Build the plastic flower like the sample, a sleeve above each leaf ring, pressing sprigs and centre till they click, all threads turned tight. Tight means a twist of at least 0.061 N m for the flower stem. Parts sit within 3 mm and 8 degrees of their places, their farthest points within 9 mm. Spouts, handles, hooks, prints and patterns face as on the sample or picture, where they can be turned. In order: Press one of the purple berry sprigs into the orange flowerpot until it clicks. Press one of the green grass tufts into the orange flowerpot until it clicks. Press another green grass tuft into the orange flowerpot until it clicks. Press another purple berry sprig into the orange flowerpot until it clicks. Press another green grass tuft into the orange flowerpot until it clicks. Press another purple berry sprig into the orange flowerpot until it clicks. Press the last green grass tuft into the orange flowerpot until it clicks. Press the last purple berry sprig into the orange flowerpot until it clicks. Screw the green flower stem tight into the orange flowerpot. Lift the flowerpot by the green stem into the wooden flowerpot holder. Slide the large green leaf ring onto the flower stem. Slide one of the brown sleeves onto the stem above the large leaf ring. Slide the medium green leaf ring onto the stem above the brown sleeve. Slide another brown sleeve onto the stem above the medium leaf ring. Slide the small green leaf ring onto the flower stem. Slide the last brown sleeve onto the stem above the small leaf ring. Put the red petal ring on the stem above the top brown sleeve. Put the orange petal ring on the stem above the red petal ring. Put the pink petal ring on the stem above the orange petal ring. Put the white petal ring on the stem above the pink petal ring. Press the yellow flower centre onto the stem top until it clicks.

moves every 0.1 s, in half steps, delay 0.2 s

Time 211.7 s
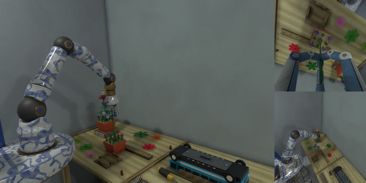C511 R455597546499600500454500589000t500493632i508505632m493504632e410486499

R500496500500614500500
R500496500500612500500
R500498500500614500500
R502496500500616500500
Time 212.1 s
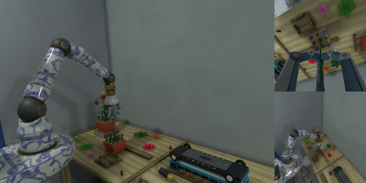C511 R455597546499600500534500594000t500493632i507505632m493504632e404487503

R500496500500614500500e472512524
R500498498500612500500
R500496500500614500500
R500496500500614500500
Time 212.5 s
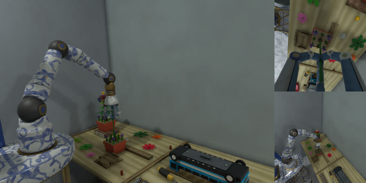C511 R455597546499600500593501537000t500493632i508505632m493504632e399490508

R500496500500614500500
R500498498500614498500e470520526
R500496498500614498500
R500496500500612500500
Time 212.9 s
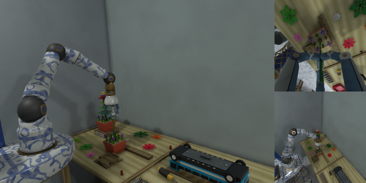C511 R455597546500600500585500447000t500493632i508505632m493504632e394493513

R500498500500614500500
R500496500500612500500e472526526
R500496500502614498500
R500496500502614498500
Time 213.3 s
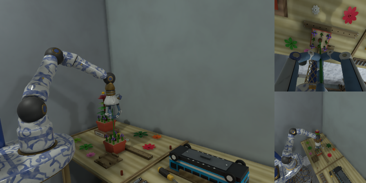C511 R455597546499600500528500404000t500493632i508505632m493504632e388498518

R500496498500606500500t500514489i481488481m520490480
R500496498500566500500t500505496i493495494m508496494
R500498500500526500500t500499500i500500501m499500500
Rt500499500i501501500m499501500
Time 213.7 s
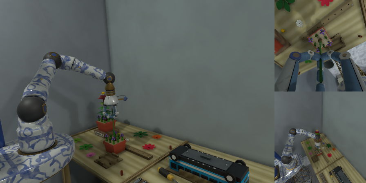C511 R455597546500600500459499409000t500493632i508505632m493504632e384503522

Rt500498500i502501500m498501500
Rt500498499i502501499m499501499
Rt500495500i504502499m496502499
Rm496502499
hold
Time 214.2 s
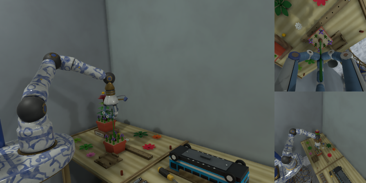C511 R455596546500600500457499410006t500490632i510506632m490506633e384503522

Rt500498500i501500501m499501500
hold
hold
R500498500500454500500e505492493
R500500500500406500500
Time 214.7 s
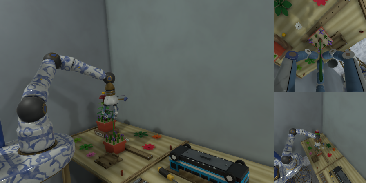C511 R455596546500600500457499410014t500485632i513508633m487508632e384503522

R500500500500386500500
R500498498500388500500
R500498500500388500500e522474477
R500500500500386500500
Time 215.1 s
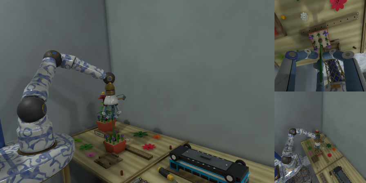C511 R455596546500600500520500402014t500485632i513507633m487508632e389498518

R500500500498386500500
R500500498498388500500
R500500498500388502500e526482477
R502500500500386502500
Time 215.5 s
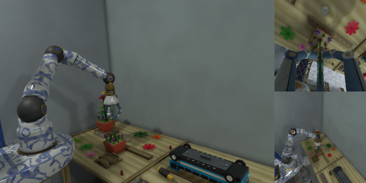C511 R455596546500600499586500449014t500485632i513507633m487508632e394493513

R502498500500386500500
R500498500500386500500
R500500498500388500500
R500500500500386500500e523490481
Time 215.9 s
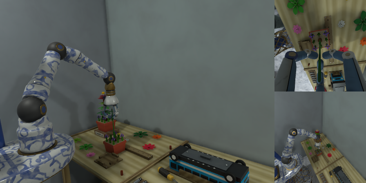C511 R455596546500600500595500530014t500485632i513507633m487508632e399489507

R500500500500388502500
R500500500498386500500
R500500500500386500500
R498498500500386500500
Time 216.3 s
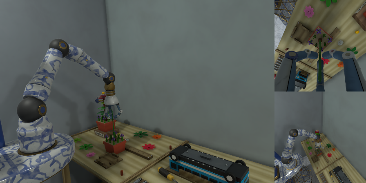C511 R455597546499600500542500591014t500485632i513507633m487508632e405487503

R500500498500386500500e521494484
R502500500500388500500
R500500500500388502500
R500500500500388500500
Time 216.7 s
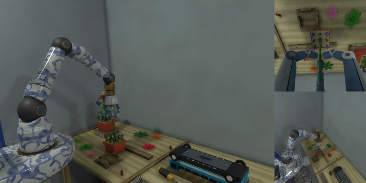C511 R455596546500600500451500587014t500485632i513507633m487508632e410486499

R500500500500388500500
R500500500500386500500t500503500i497498500m502499500e517500485
R500500498500386500500t500505500i495497500m504498500
R498500498500386500500m504497500
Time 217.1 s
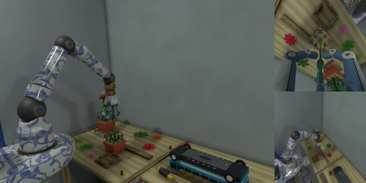C511 R455596546500600500406500533014t500485632i513507633m487508632e414485495

R500498500500386500500t500504500i495497499m504497500
R500500500500396500500t500504500i495497499m504497500
R500500500500434500500t500504500i500500499m504498500
R500500500500484502500t500503497i494496495m506497495
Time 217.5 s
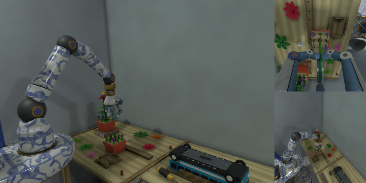C511 R455596546500600499412500452004t500490633i508505633m491505633e419485492

R500500500500542502500t500511491i484490485m516492485
R500500500500588500500t500513488i480488481m519490481
R500498500500610498500t500514489i481488481m519490482e472498522
R500498500500614498500t500515487i479487478m521488478
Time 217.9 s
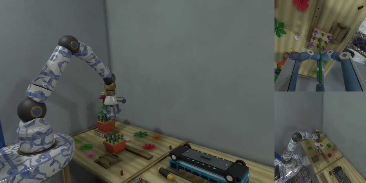C511 R455597545499600500411499454000t500492632i507504632m493504632e418485492

R500498500500614500500t500517485i477486475m523487475
R502498500500614500500t500518484i476486473m524487474
R500498500500614500500
R500498500500612500500
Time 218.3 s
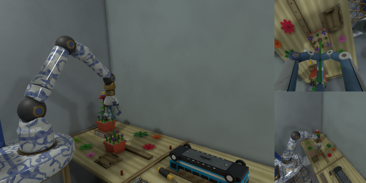C511 R455597546499600500407499535000t500492632i507504632m493504632e413485496

R500498500500614500500e473504521
R500496500500614500500
R500496500500614500500
R500498500500612500500
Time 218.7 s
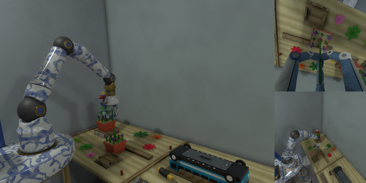C511 R455597546499600500474500596000t500492632i507504632m493504632e408486500

R500498500498612500500
R500496500498614500500
R500496500500614500500e470510524
R500496500500614498500
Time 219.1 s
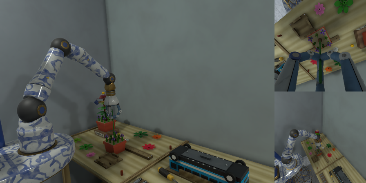C511 R455597546499600500544501590000t500492632i507504632m493504632e404488504

R500496498500612498500
R502496500500612500500
R500498498500614500500
R500496500500612500500
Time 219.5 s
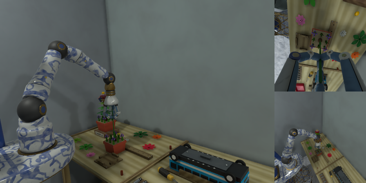C511 R455597546500600500596501527000t500492632i507504632m493504632e398490509

R500496500500612498500e470520524
R500496500500614498500
R500496500502614500500
R500496498502614500500e474524525
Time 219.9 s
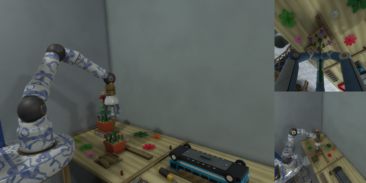C511 R455597546500600499585500447000t500492632i507504632m493504632e392495514

R500496498500614500500
R498498500500614500500
R500498500500612498500
R502496498500604498500t500514488i481488481m520490481
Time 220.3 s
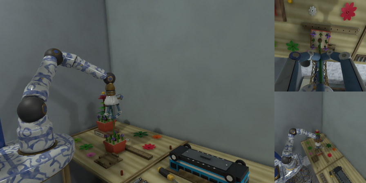C511 R455597546499600500517500401000t500492632i507504632m493504632e387500520

R500496500500568500500t500505497i493495495m508496495
Rt500499500i500500501m500500501
Ri501501500m499501500
Rt500498499i502501499m498501499
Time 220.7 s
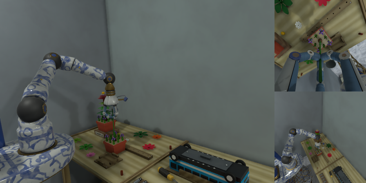C511 R455597546499600499457499410000t500492632i507504633m493504632e385504522

Rt500498499i502501499m498501499
Rt500495500i504502499m496502499
hold
hold
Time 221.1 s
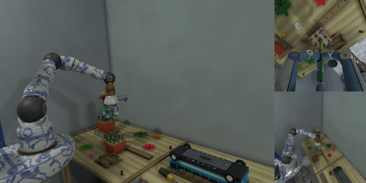C511 R455597546499600499458499409006t500489632i509506633m490506633e385503522

hold
hold
hold
R500500500500456500500e503492495
R500500500500412500500
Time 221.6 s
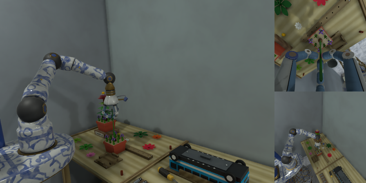C511 R455597546499600499458499409013t500486632i512508632m487507632e385503522

R500500498500394500500
R500498498500390500500
R500498500500392500500e520476478
R502500500500390500500
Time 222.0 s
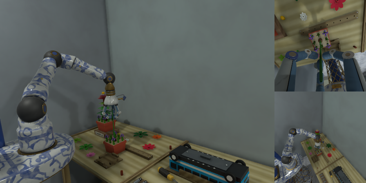C511 R455597545500600500517500401013t500486632i512508632m487507632e388498518

R500500500500390500500
R500498500500390500500
R500500498500394500500
R500500500498394502500e523486481
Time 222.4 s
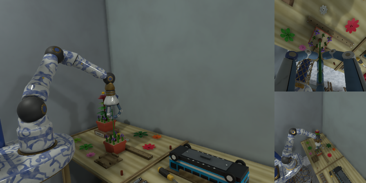C511 R455597546500600500583500445013t500486632i512508632m487507632e393493513

R500500500498392502500
R500500500500390500500
R500500498500390500500
R500498500500390500500
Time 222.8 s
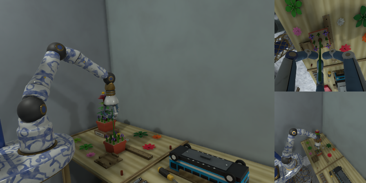C511 R455597546500600500595500530013t500486632i512508632m487507632e399490508

R500500500500392502500e521492482
R500500500500394502500
R500500500500392500500
R502498500500390500500
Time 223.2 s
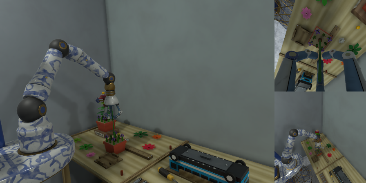C511 R455597545499600500554500584013t500486632i512508632m487507632e404488504

R500498500500392500500
R500500500500392500500
R500500500500392500500
R500500500500390500500e518496486
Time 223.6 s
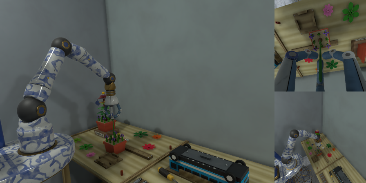C511 R455597546500600500477500597014t500486632i512508632m487507632e409486500

R500500500500392500500
R498500500500394500500t500503500i498498500m502499500
R500500498500392500500t500505500i496497500m504498500
R500500498500392500500
